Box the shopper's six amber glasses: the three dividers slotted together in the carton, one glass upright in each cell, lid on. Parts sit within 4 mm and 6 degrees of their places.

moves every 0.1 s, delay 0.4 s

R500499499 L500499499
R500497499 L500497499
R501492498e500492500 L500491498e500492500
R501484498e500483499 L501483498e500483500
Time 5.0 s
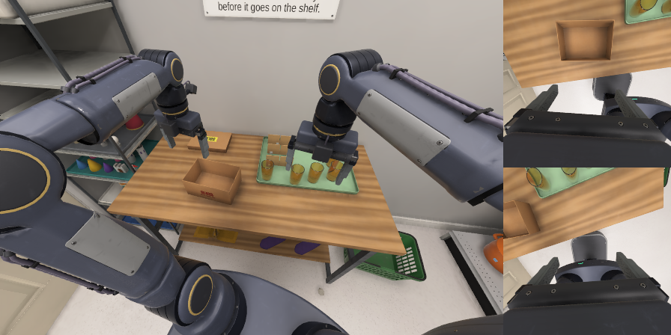C548 R539590324500600500593500463110e569537252 L454597354500600500593500463110e436539278 E522547

R501477498e500478500 L501477498e500478500
R500472499e500478501 L501472499e500478501
R500472499e500478501 L500472499e500478501
R500476499e500478500 L500476499e500478500
R500478499e500478500 L500478498e500478500
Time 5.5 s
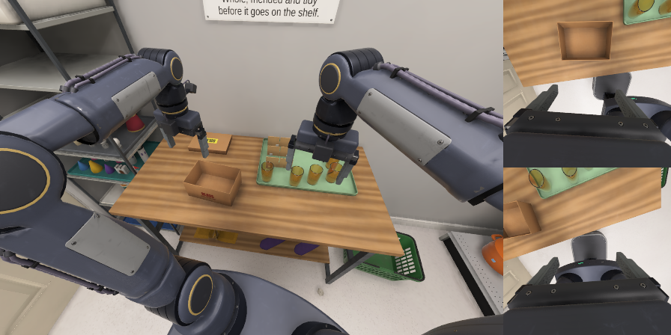C548 R539589324500600500593500463110e569538252 L454597354500600500593500463110e436540278 E522547

R501478498e500478500 L501478498e500478500
R501478498e500478500 L501478499e500478500
R501480498e500479500 L500479499e500479500
R500480499e500479500 L500479499e500479500
R500485499e501479500 L500484498e500479500
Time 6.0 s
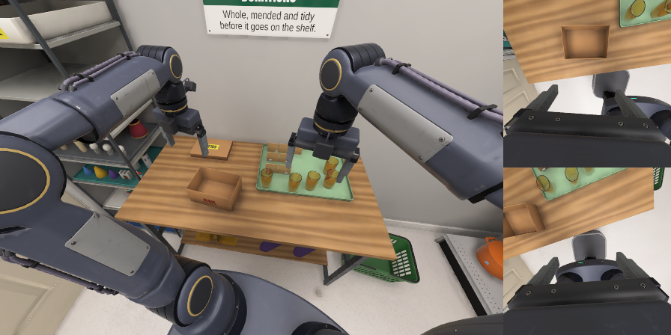C548 R539588324500600500593500463110e569538252 L454596354500600500593500462110e436540278 E522547

R500492499e501486500 Le500486500
hold
hold
L501498499
hold
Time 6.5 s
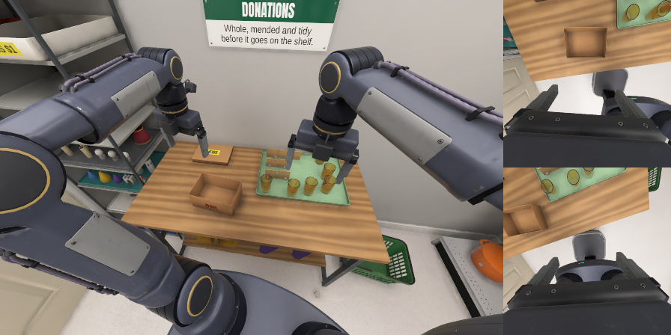C548 R539591325500600500593500463110e569537252 L454598354500600500593500463110e436539278 E522547

hold
B504504505
B513512514
B523522525
B532531534
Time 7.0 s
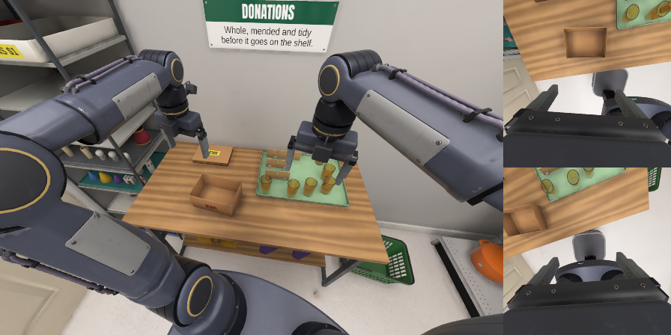C548 R539590325500600500593500463110e569537252 L454598354500600500593500463110e436539278 E522547

B539539543
B543543548
R499499499 B545546552
B545546552
B543543548
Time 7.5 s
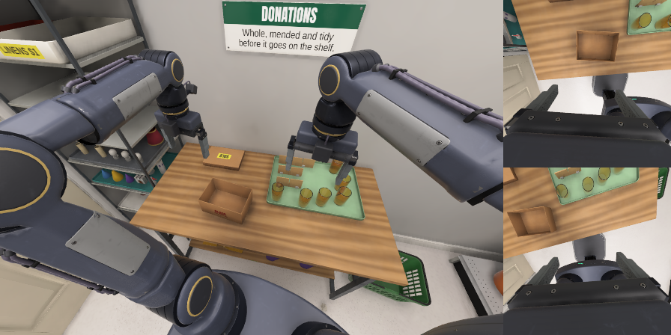C548 R539590325500600500593500463110e568537253 L454597354500600500593500463110e436539278 E522547

B539539543
B532532536
B523523527
B515513516
hold
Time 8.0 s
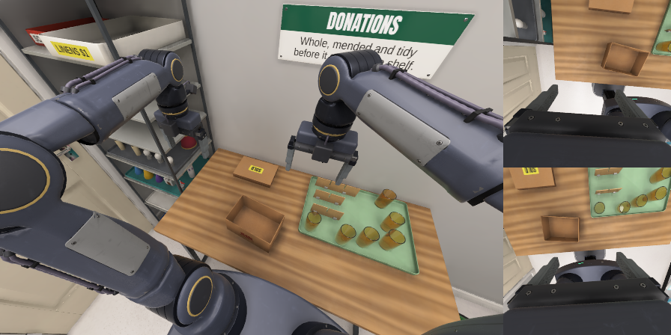C548 R539590324500600500593500463110e569537251 L454598354500600500593500463110e436539277 E522547

hold
hold
hold
hold
hold
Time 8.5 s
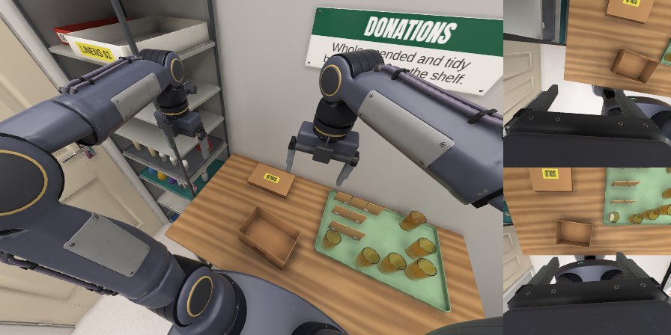C548 R539590324500600500593500463110e569537252 L454597354500600500593500462110e436539278 E522547

hold
hold
hold
hold
E495500
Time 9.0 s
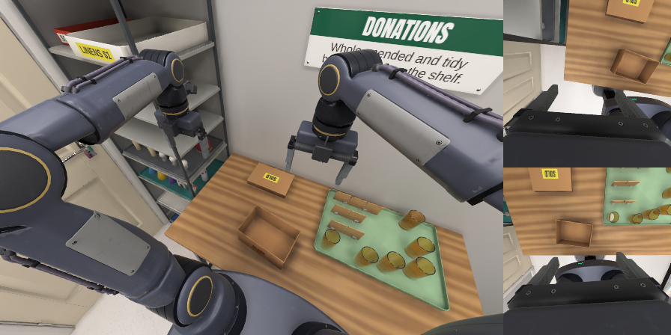C548 R539590324500600500593500463110e569537252 L454598354500600500593500463110e436539278 E522547

E473500
E441500
E408500
E387500
E385500
E404500
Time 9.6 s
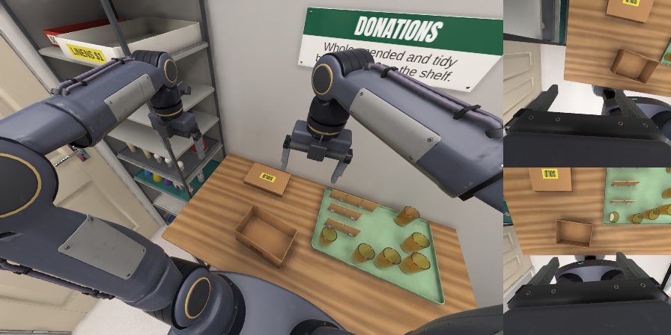C548 R531590327500600500596500471110e567537258 L444597350500600500596500471110e432539272 E517547

E438500
hold
hold
hold
hold
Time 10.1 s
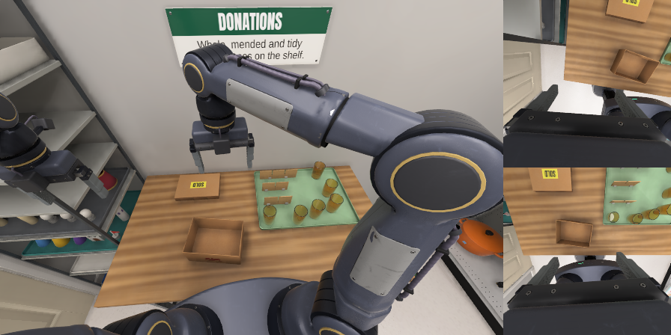C548 R479590329500600500597500522110e544537286 L392597305500600500597500522110e421539232 E487547

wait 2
R506507503500496500460
R511516508500491500460
R517526514500486500460
R521532518500482500500
R524535519500480500460
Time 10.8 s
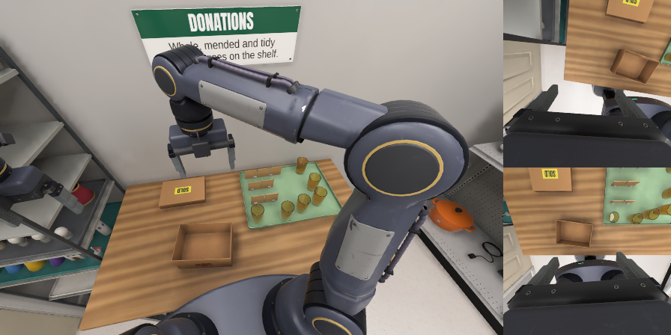C548 R475591328500600500596500528110e542537288 L389597300500600500596500526110e421539228 E485547

R524535519500480500460
R524536520501480501461
R523536520501480501500
R523537520500479500500
R523536519500480500500
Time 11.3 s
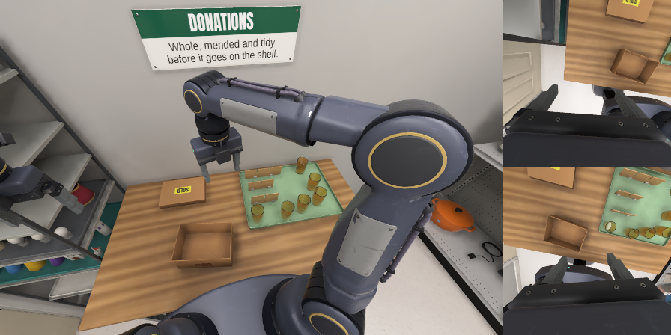C548 R485608337501600499583500557055e547538291 L389597300500600500596500526110e421539228 E485547

R523535520501480500500
R524536520501480500500
R523535519500480500500
R523536519500480500500
R522535520500480500500
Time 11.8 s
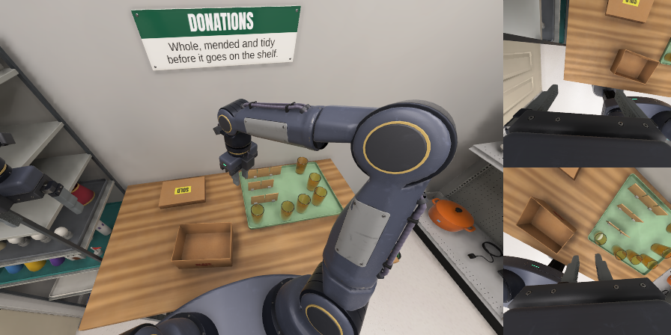C548 R495625347500600500560500580030e550540298 L389597300500600500596500526110e421539228 E485547

R523535520501480500500
R523535520501480500500
R523536519501480500500
R521533518500481500500
R519530516500483500500
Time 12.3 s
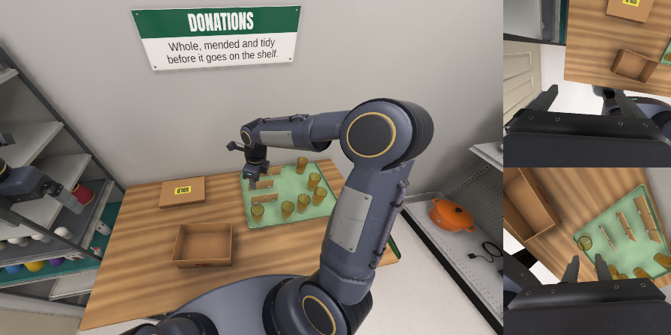C548 R507644358500600499527501596030e550546308 L389597300500600500596500526110e421539228 E485547

R517527515501485500500
R514522512501488500500
R511515508500491500500
R507510505500494500500
R503505502
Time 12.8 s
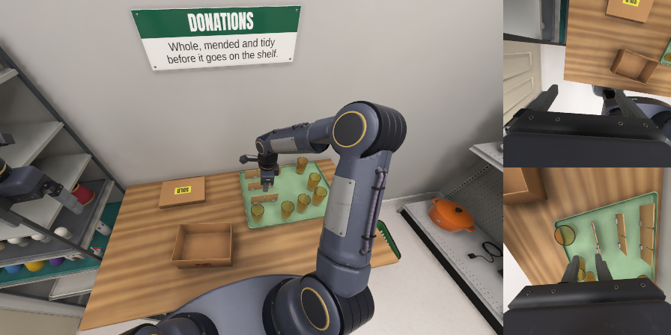C548 R518662368500600499494501600030e553554319 L389597300500600500596500526110e421539228 E485547

hold
hold
R501499499
hold
hold
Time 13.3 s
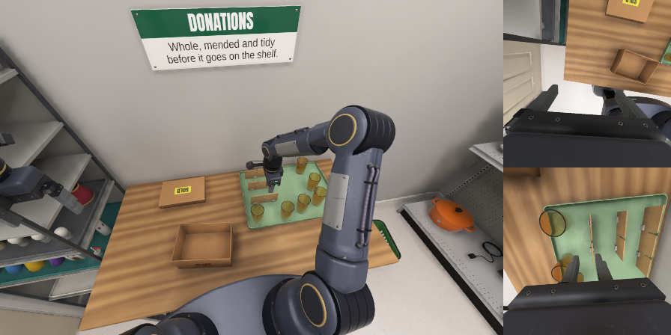C548 R521668371500600500482500598030e554557323 L389597300500600500596500526110e421539228 E485547

hold
hold
hold
R500498499
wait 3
R498508501
R496517503
R494526504
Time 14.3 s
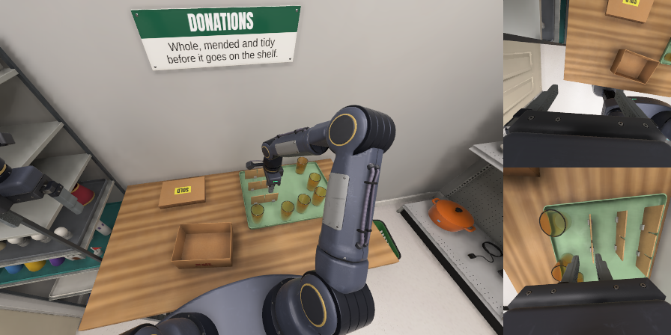C548 R521668371500600500482500598030e554557322 L389597300500600500596500526110e421539228 E485547

R493530505
R494529504
R496525502
R498521501
R499519500
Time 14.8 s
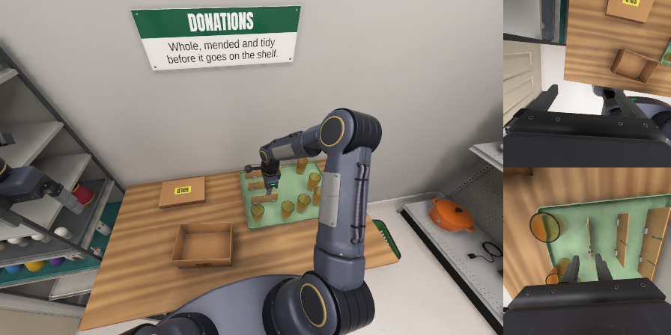C548 R519678373500600500482500598030e550563328 L389597300500600500596500526110e421539228 E485547

R500517499
R500512499
R501506499
hold
hold
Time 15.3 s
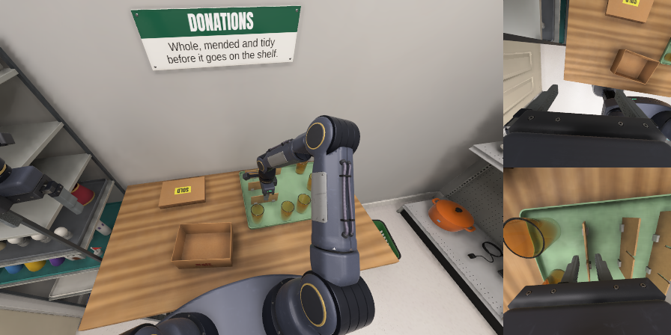C548 R518689374500600500482500598030e547570334 L389597300500600500596500526110e421539228 E485547

R500499499500500501470
hold
hold
hold
hold
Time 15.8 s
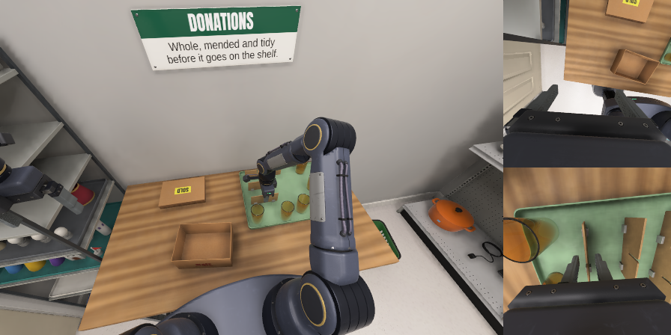C548 R518691374500600500482500598030e547571335 L389597300500600500596500526110e421539228 E485547

hold
hold
hold
R501488500 L506503502502501498460
R501474500 L513507505504502495460
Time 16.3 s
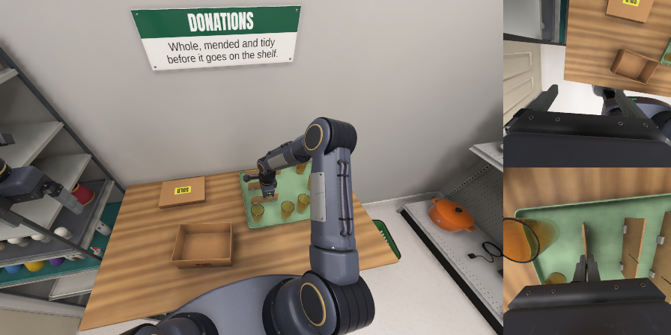C548 R518691374499600500482500598002e547571335 L389597300500600500596500526110e421539228 E485547

R500458499 L521511508506503491460
R499451498 L525513510507504489460
R497445496497502503500 L528515512509505487460
R495449493494503507500 L529515513509505487460
R493461491492505510500 L530515513509505487470
R490475489490506512500 L531515513509505487500
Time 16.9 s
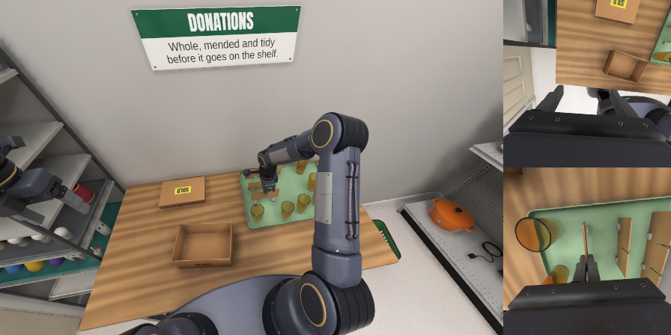C548 R517676374499600500482500598002e550563328 L396602303511599507597487522074e421539227 E485547

R488485488488507514500 L530516513509505487500
R488489487488507515500 L530515512509505487500
R488491487488508515500 L530515512509505486500
R488490488489508514500 L530514512509505487500
R488491488489507514500 L529514512509505487500
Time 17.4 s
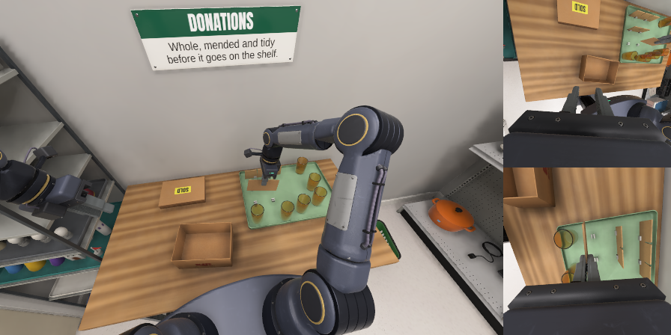C548 R513658370481597486490512599002e559558322 L411610311535591520592463509030e421539228 E485547

R488490488489507514500 L529514512510505487500
R488490488488507514500 L529514512509505487500
R488489488488507514500 L529514511509505487500
R489490489488507515500 L529514512509505486500
R489489489489507515500 L529514511509505486500
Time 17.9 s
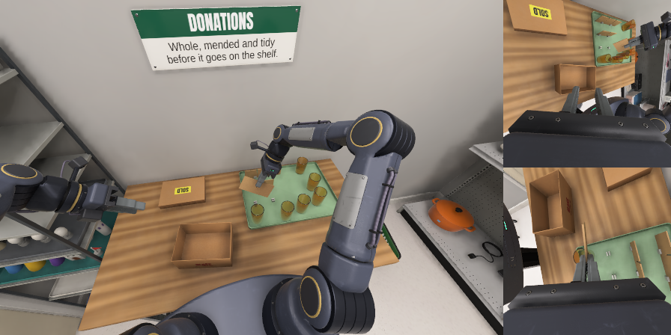C548 R506653364455584471498531595002e567561323 L427618317558576530581441493030e418539234 E485547

R489489489489507514500 L529513511509505487500
R488488488488507514500 L529513511510505487500
R489488489488508515500 L529513511510505487500
R490488490489508514500 L528513511509505487500
R490488490489507514500 L528513510509505487500
